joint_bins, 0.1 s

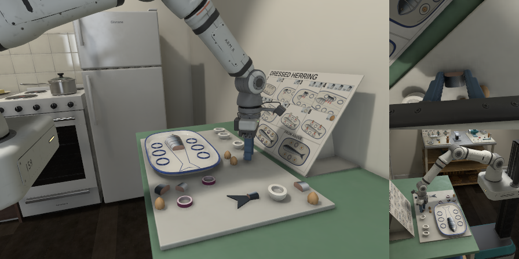R joints -9 64 74 0 42 47, 706 108 30, 1 1 -100, -61 -79 -1, 37. Torso joints 590. Camera 350 -506 327, 27 92 -29, 95 -29 -4

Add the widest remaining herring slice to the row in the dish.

128 123 130 128 131 129 84 128
